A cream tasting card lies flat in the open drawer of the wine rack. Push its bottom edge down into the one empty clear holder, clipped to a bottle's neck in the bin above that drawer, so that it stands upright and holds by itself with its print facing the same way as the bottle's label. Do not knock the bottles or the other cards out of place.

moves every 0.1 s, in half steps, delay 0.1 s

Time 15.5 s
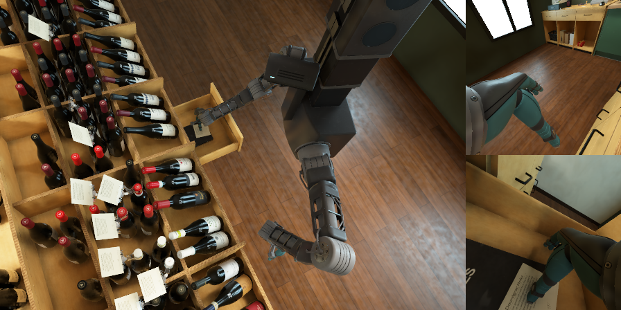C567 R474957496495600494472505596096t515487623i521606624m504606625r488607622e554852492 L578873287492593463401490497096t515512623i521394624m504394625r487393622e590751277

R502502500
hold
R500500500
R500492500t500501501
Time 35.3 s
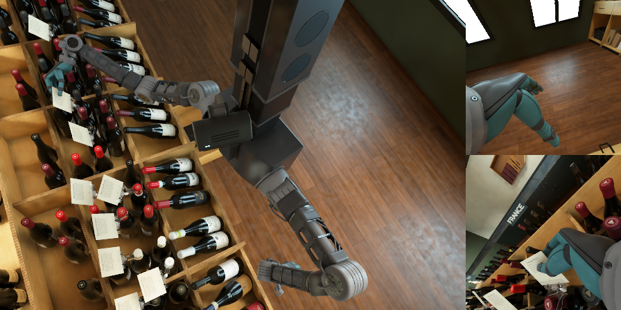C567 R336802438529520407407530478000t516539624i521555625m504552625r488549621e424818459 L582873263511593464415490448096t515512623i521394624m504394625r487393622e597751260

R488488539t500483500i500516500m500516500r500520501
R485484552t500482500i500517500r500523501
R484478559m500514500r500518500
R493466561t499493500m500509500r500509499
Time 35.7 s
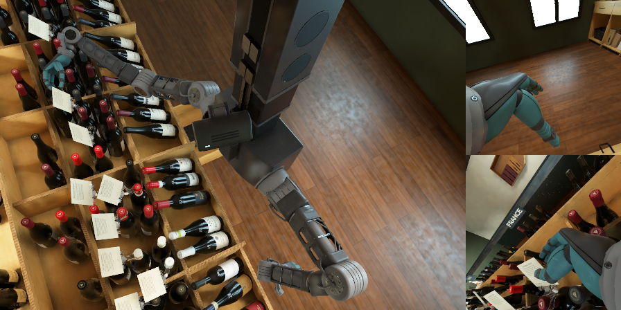C567 R334800447529520407407530478031t516523624i521571625m504567625r487570622e422811463 L582873263511593464415490448096t515512623i521394624m504394625r487393622e597751260

R504452558
R520440553m500503500r500501500
R530432545
R534434536
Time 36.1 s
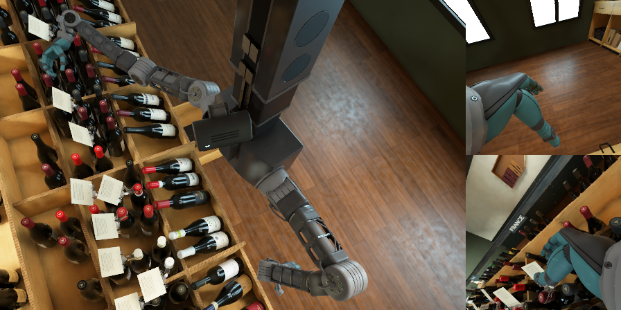C567 R336789459529520407407530478040t515519624i521574625m504574625r487575621e420799469 L582873263511593464415490448096t515512623i521394624m504394625r487393622e597751260

R535442527e517488529
R531454518e519492533
R523466513e516492527
R511480506e509496514
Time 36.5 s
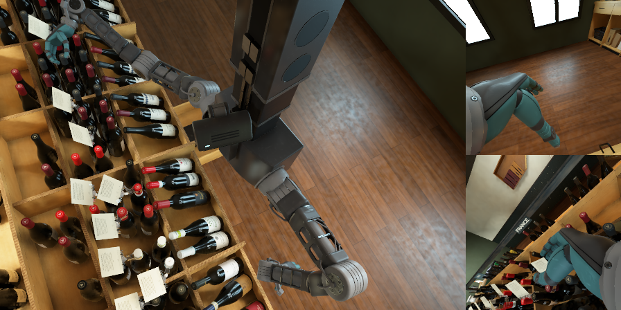C567 R343777465529521407407530478041t515519624i521574625m504574625r487575622e423797475 L582873263511593464415490448096t515512623i521394624m504394625r487393622e597751260

R504494501500500500500
R500500500
hold
hold
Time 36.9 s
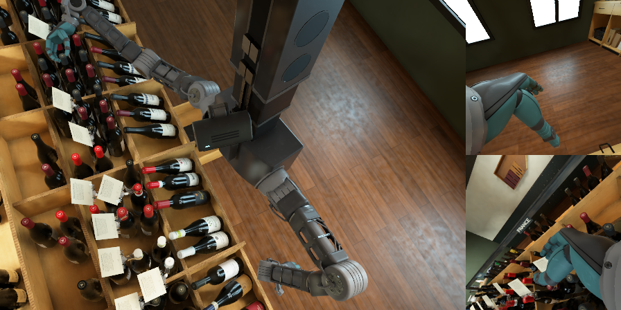C567 R344775465529521407407530478040t515519624i521574625m504574625r487575622e424796477 L582873263511593464415490448096t515512623i521394624m504394625r487393622e597751260

hold
hold
hold
hold
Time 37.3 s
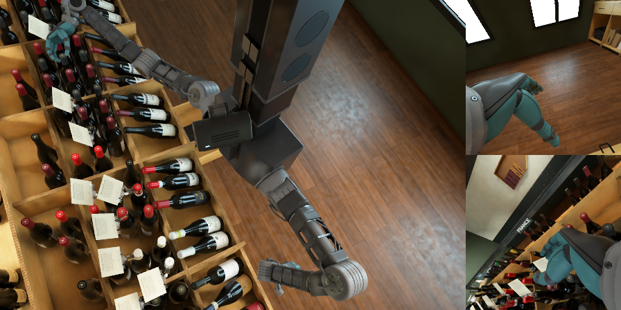C567 R344775465529521407407530478040t515519624i521574625m504574625r487575622e424796477 L582873263511593464415490448096t515512623i521394624m504394625r487393622e597751260

hold
hold
hold
hold
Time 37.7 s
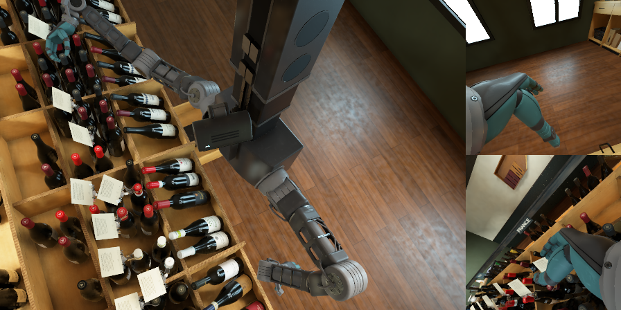C567 R343775465529521407407530478040t515519624i521574625m504574625r487575622e424796477 L582873263511593464415490448096t515512623i521394624m504394625r487393622e597751260

done
